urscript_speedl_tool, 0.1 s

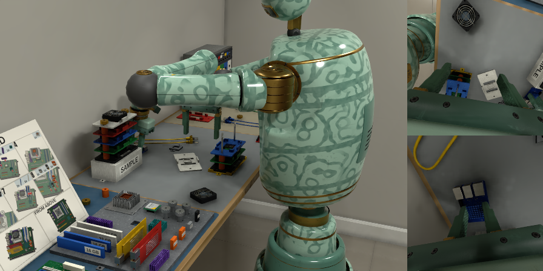R -240 673 1722, -14 99 6, 88 15 -45, 28. L -4 527 1479, -2 100 1, -93 -2 37, 88. Base. Camera 698, 0 34 94, 100 -1 0

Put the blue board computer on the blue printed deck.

speedl(in_tool([0.033, -0.015, -0.154, 0.00, 0.00, 0.00]), a=5) # right
rq_move(205) # right
speedl(in_tool([0.000, 0.000, 0.000, 0.00, 0.00, 0.00]), a=5) # left
rq_move(50) # left
set_base([0.000, 0.000, 0.00])
